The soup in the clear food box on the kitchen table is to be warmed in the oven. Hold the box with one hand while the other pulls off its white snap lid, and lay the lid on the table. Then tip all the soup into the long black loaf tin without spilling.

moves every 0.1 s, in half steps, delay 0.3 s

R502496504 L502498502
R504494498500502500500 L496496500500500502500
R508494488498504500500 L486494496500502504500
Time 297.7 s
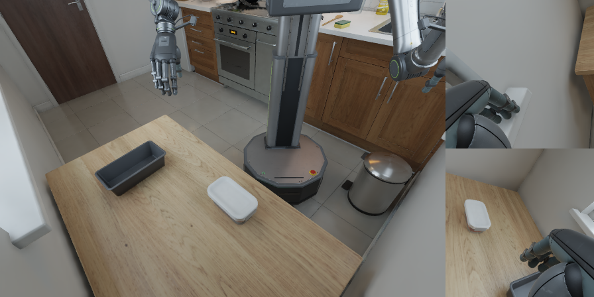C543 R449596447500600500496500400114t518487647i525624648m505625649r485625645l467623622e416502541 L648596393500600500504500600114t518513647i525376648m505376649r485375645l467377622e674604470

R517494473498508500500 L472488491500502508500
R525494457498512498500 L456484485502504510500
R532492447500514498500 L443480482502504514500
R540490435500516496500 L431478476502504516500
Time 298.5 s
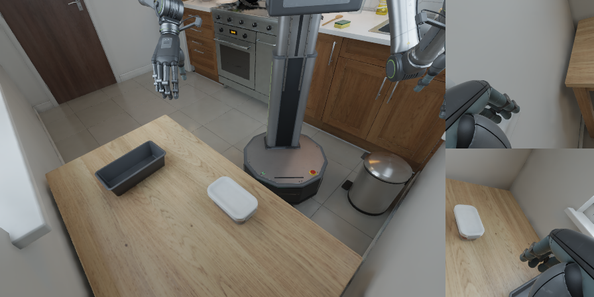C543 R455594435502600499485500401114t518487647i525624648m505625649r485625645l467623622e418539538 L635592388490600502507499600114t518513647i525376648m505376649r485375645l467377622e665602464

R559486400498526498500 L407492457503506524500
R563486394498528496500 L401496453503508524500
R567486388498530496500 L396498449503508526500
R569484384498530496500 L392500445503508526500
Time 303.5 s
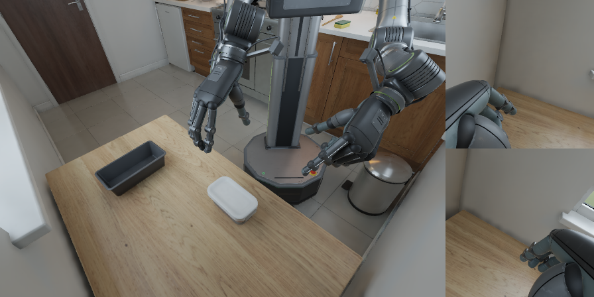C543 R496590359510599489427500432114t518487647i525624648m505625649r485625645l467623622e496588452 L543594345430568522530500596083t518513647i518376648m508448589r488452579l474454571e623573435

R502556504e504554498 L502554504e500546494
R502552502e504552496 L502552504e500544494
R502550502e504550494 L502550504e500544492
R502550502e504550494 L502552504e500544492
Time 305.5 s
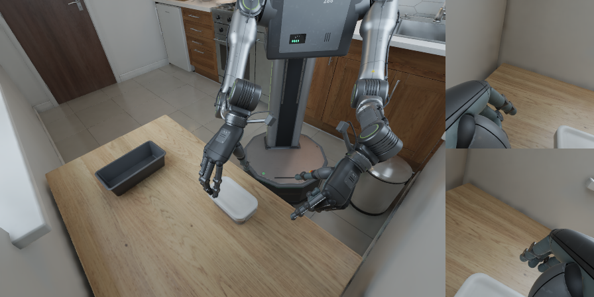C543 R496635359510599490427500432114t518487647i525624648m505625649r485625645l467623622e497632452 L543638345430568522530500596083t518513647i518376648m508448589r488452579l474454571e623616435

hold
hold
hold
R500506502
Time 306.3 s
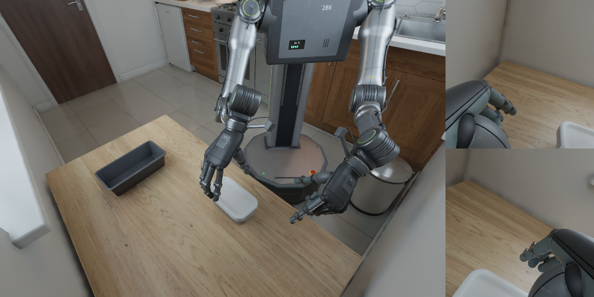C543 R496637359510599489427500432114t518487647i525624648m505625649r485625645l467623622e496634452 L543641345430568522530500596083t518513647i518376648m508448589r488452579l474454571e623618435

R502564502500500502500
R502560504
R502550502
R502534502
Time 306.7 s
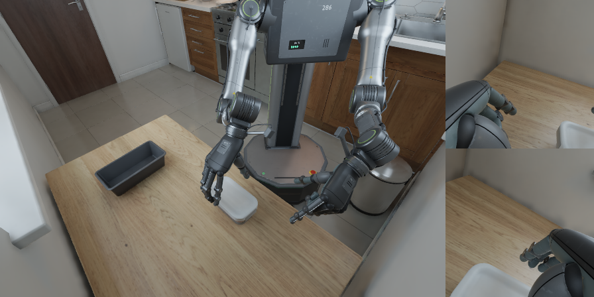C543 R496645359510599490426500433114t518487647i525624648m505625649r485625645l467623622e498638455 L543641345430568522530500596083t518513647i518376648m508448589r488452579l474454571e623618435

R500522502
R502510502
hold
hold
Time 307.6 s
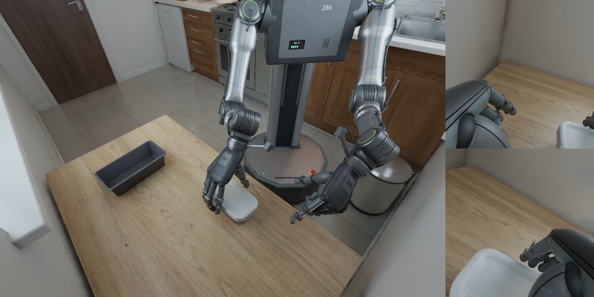C543 R496654359509599490426500432114t518488647i525624649m505624649r485625645l467623623e500641458 L543641345430568522530500596083t518513647i518376648m508448589r488452579l474454571e623618435

Rt500506500i500496500m500495500r500495500l500496502
Ri500496500m500495500r500495500l500496502
Rt500505500i500496500m500495500r500495500l500496502
Rt500505500i500496500m500495500r500495500l500495502
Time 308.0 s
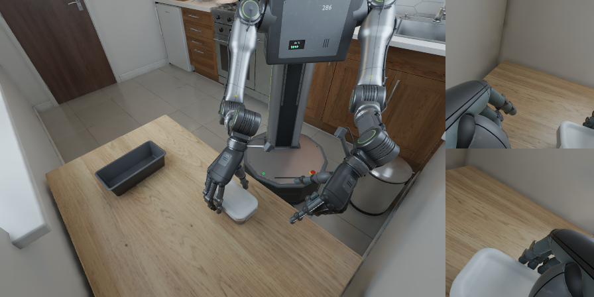C543 R496655359509599490426500432104t518495648i525616649m505618649r485618645l467618625e500642458 L543641345430568522530500596083t518513647i518376648m508448589r488452579l474454571e623618435

Rt500501500i500496500m500495500r500495500
Ri500496500m500495500r500495500
Rt500505501i500499500m500499500r500496500l500498501
Rt500516501i500496501m500499500r500499500
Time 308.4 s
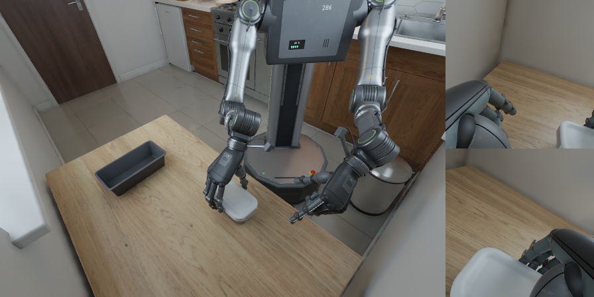C543 R496655359509599490426500432095t518499648i525612649m505612649r485612645l467611628e500642458 L543641345430568522530500596083t518513647i518376648m508448589r488452579l474454571e623618435

Rt500525501i500493501m500497500r500498500
Rt500526500i500490501m500495500
Rt500523500i500489501m500493500
Rl500498501
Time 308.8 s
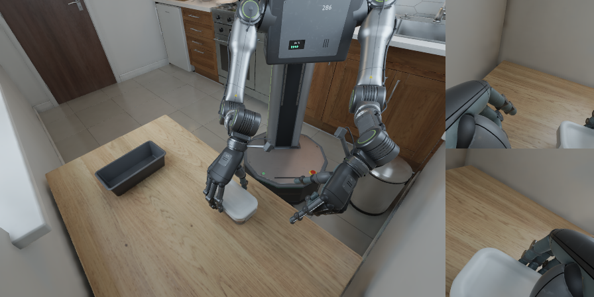C543 R496655359509599490426500432093t519501648i525612650m505612649r485611644l467610629e500642458 L543641345430568522530500596083t518513647i518376648m508448589r488452579l474454571e623618435

Rt499522500r500496500
R500494502
R502492502
R504486502500498500500
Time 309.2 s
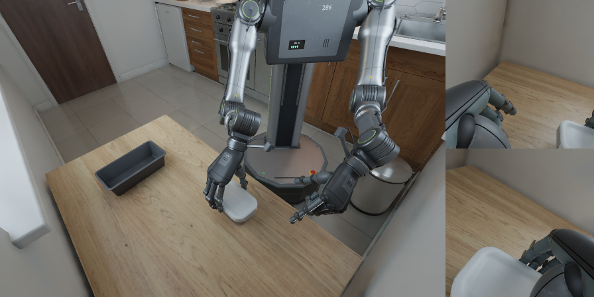C543 R496655359509599490426500432092t519501648i525611650m505612649r485611644l467610629e500642458 L543641345430568522530500596083t518513647i518376648m508448589r488452579l474454571e623618435

R508482500500494500500
R516480498500486500500 L500500506
R526482495500478500500 L496506506
R536486493500470500500t498522500l501499500 L484518510
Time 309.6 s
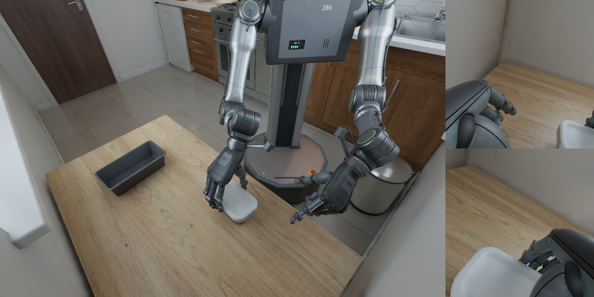C543 R497654359509599490427500432092t519501648i525611650m505612649r485611644l467610629e499641458 L543641345430568522530500596083t518513647i518376648m508448589r488452579l474454571e623618435

R544490491500464500500 L472530513
R548492489500460500500 L460544515500502502500
R548494489500458500500 L455554517
R548494489500458500500 L457560517
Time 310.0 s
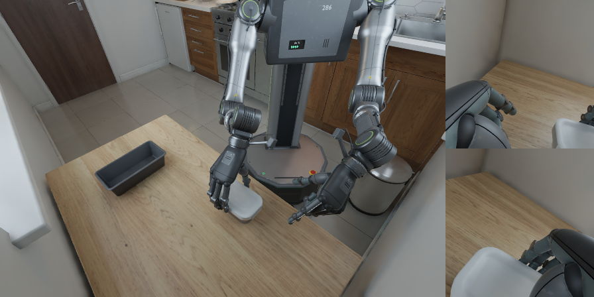C543 R501652357510599492438500422092t519501648i525611650m505612649r485611644l467610628e500641457 L541643345430568522530500596083t518513647i518376648m508448589r488452579l474454571e622619436

R548496489498458498500 L464560515
R542500491498464498500 L474558513
R534504493498470498500 L484556510
R524508495500480500500t497522500r501496501l500499501 L492552506
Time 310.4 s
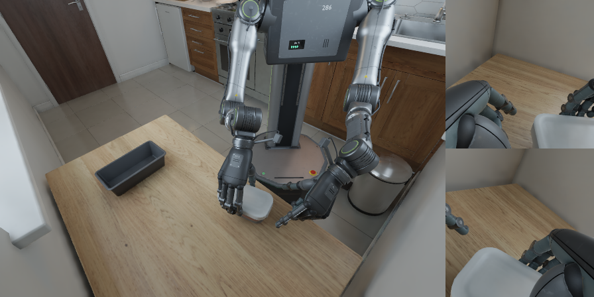C543 R509652355512599495458500409092t519501648i525611650m505612649r485611644l467610628e500640456 L533653348430568523531500595083t518513647i518376648m508448589r488452579l474454571e618618437

R514510498500488500500 L498544506
R508508500 L500532504
R504506502 L502520506
L502510506
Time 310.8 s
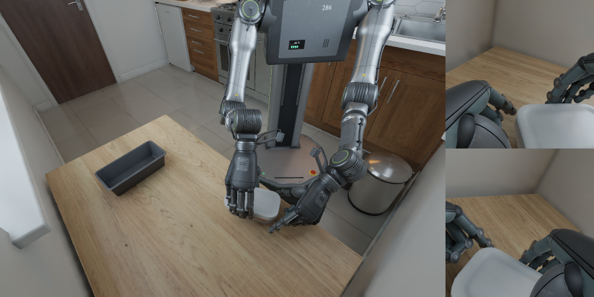C543 R513654354513599496471500404092t518502648i525611650m505612649r485612645l467611628e501640456 L531662348430568523531500595083t518513647i518376648m508448589r488452579l474454571e616615436

hold
hold
hold
hold
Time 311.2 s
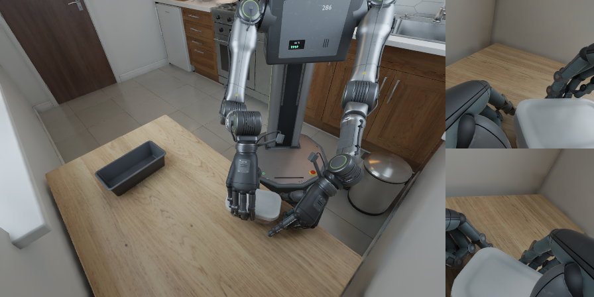C543 R514655354513599496471500404092t517502648i525611650m505612649r485612645l467611628e501640457 L531665348430568523531500595083t518513647i518376648m508448589r488452579l474454571e615614436

hold
Rt500522500r501497500l499498501
L504494508
Rl499499500
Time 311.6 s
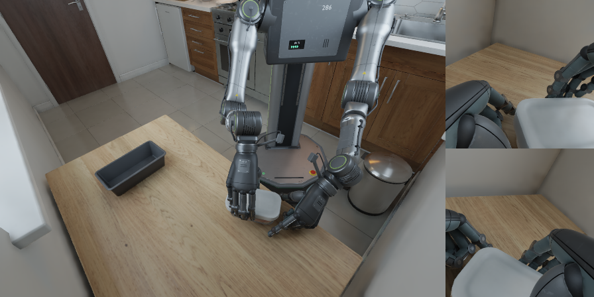C543 R514655354513599496471500404092t517502648i525611650m505612649r485612645l467611628e501640457 L531665348430568522530500595083t518513647i518376648m508448589r488452579l474454571e615614436

Rl500498501 L504494508
Rr500496500l500497501
hold
hold
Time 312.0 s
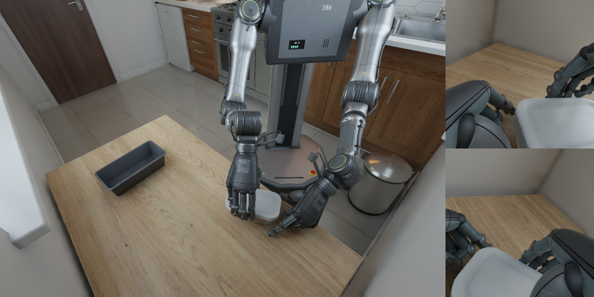C543 R514655354513599496472500404092t518501648i525611650m505612649r486612645l467610629e501640457 L531665348430568522531500595083t518513647i518376648m508448589r488452579l474454571e615614436

L500496508t500497501i500508501
L498496508t500493501i500511501
L492498510t500490501i500513501
L486500510t500489500i500510500
L482502513t500490500i500510500
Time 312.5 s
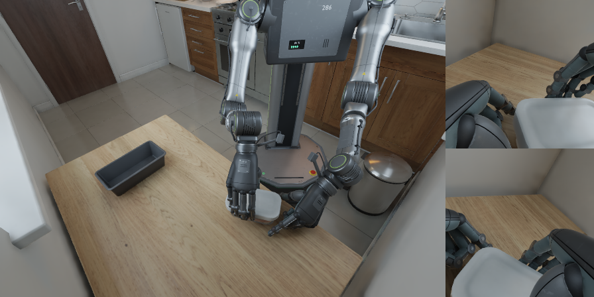C543 R514655354513599496472500404092t518501648i525611650m505612649r485611645l466610629e501640457 L531665349430568522530500595079t518512647i518381649m508448589r488452579l474454571e615615436

L482502513t500490500i500511500
L486500510t500490500i500511500
L490498510498498498500t500489500i500505500
Lt500495500i500501500
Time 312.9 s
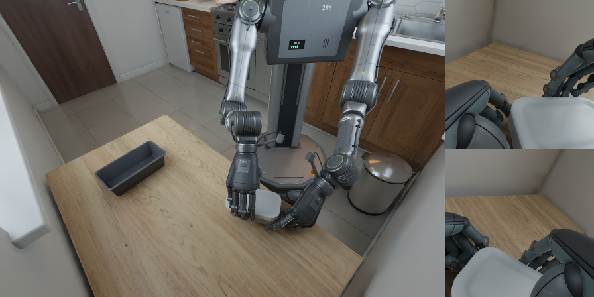C543 R514655354513599496472500404092t518501648i525611650m505612649r485611645l466610629e501640457 L528666349430568523531500595059t518498648i518395649m508448589r488452579l474454571e613613436

Lt500498500i500505500m500500499r500500499
L500496508500500500500t501493500i501512499m500500496r500500496l501499497
Lt501487500i501518499
Lm500500496r500500496l501499497
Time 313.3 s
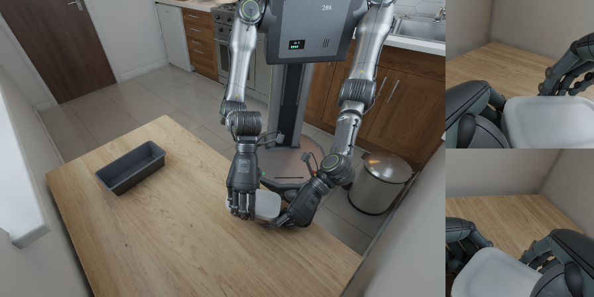C543 R514655354513599496472500404092t518501648i525611650m505612649r485611644l466610629e501640457 L526666350430568522530500595048t518490648i518401649m508448589r488452579l474454571e612613436

Lt501483499i501518498m500500496r500500497l501499497
Lr500500497
Lm500500496r500500497l500499497
Lm500500496r500499497l500500497
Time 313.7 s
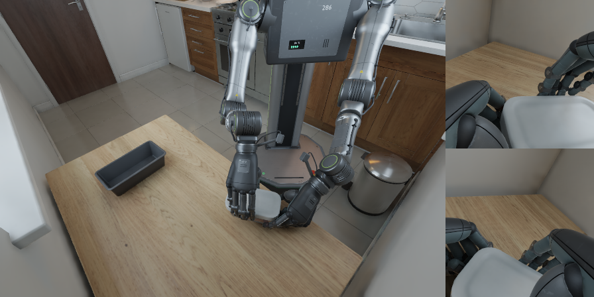C543 R513655354513599496472500404092t517501648i525611650m505611649r485611644l466610629e501640457 L526666350430568522530500595047t518490648i518403649m508448585r488452575l475453567e612612436

hold
Lt501482499m500500496r500499497l500499497
R502496502
R502494502t502523500m501494500l500498501 Lm500500497r499499497
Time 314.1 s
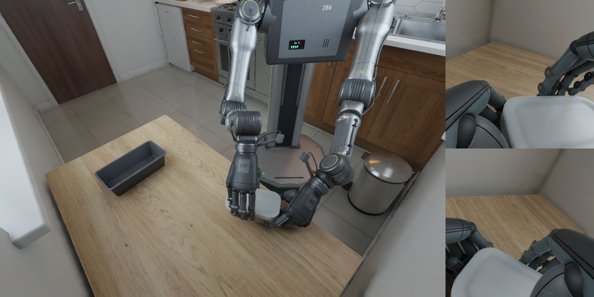C543 R513655354513599496472500404092t517501648i525611650m505611649r485611644l466610629e501640457 L526666350430568522530500595047t518490648i517404649m508447581r489452571l475452564e612612436

R502488502 Lt501483499m500500497l500499499
R502482502
R502472502 Lm500499497r500498499
R500464502
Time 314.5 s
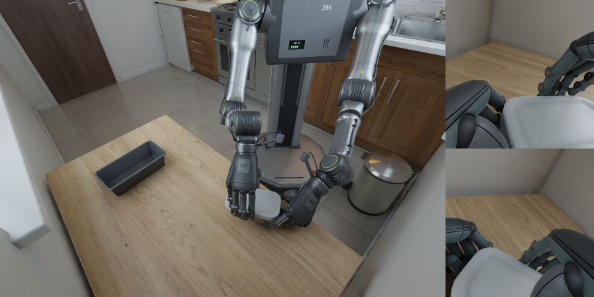C543 R513655354513599496472500404092t517501648i525611650m505611649r485611644l466610629e501640457 L526666350430568522530500595047t518490648i517404649m508447578r488451568l474451561e612612436

R496458502
R494456504
R492462504
R494472504t498522500m500494500
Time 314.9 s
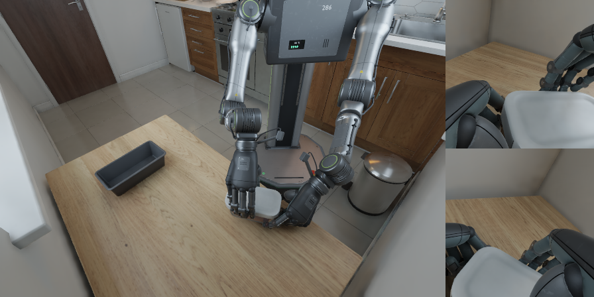C543 R513651354513599496471500404092t519501648i525611650m505611649r485611645l467610629e500639455 L526666350430568522530500595048t518490648i517404649m508446574r488449567l474450561e612612436

R496482504
hold
hold
hold
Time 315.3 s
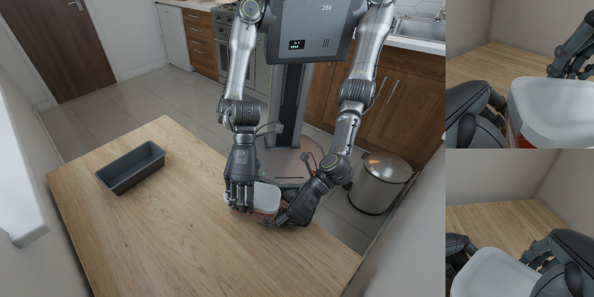C543 R512645354513599496471500404092t519501648i525611650m505611649r485611645l467610629e498636453 L526666350430568522530500595048t518490648i517404649m508446574r488449567l474450561e612612436

hold
R496498496
R488496486500502500500
R469496469500506500500
R451494451500510500500
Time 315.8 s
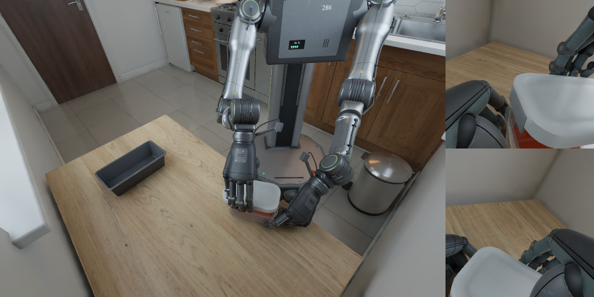C543 R512645355513599496471500404092t519501648i525611650m505611649r485611645l467610629e497636453 L526666350430568522530500595048t518491648i517404649m508446574r488449567l474450561e612612436

R428494432498516500500t497522500r500496501l501498501
R413496417498522500500
R405496409498528500500
R403500407498528502500r500497500l501499500
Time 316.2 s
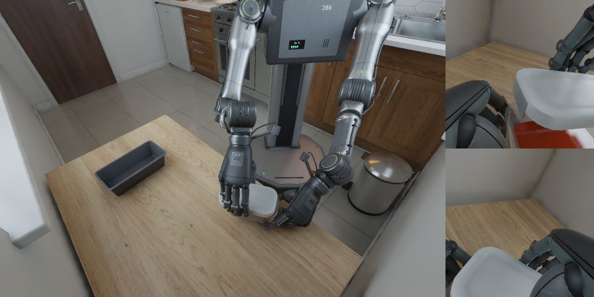C543 R506645349513599496468501405092t519501648i525611650m505611649r485611645l467610629e494631450 L526666350430568522530500595048t518491648i517404649m508446574r488449567l474450561e612612436

R409514415498526502500
R418532422498522502500
R432554436
R444570448496510502500
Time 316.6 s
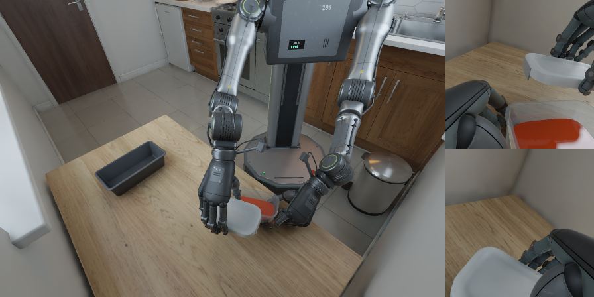C543 R491645334513599495456501410092t518501648i525611650m505611649r485611645l467610629e491618441 L526666350430568522530500595048t518491648i517404649m508446574r488449567l474450561e612612436

R459578463
R469576475t499522500l499498501
R482562485
R492546492 Lt500482499
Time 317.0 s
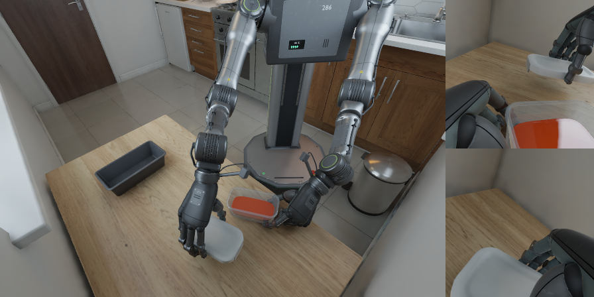C543 R480654323513599494449502414092t518501648i525611650m505611649r485611645l468610628e492608435 L526666350430568522530500595048t518491648i517404649m508446574r488449567l474450561e612612436

R498530500
R500518504
hold
R502502506
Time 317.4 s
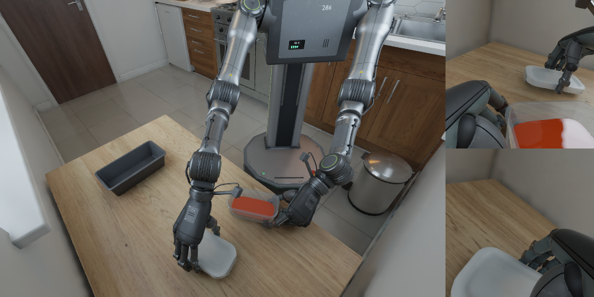C543 R477664320512599493448501414092t518501648i525611650m505611649r485611645l467610629e494604432 L526666350430568522530500595048t518491648i517404649m508446574r488449567l474450561e612612436

hold
hold
hold
R502494506500500500500
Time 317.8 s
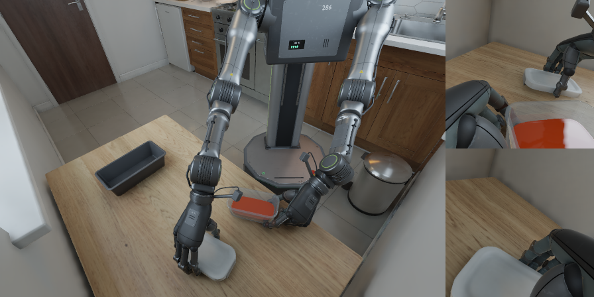C543 R477666320512599492448500415092t518501648i525611650m505611649r485611645l467610629e495604432 L526666350430568522530500595048t518491648i517404649m508446574r488449567l474450561e612612436

hold
hold
hold
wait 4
Rt500516501i499493501m500496500r501498500l500499500 L506496506t500488499i501512499
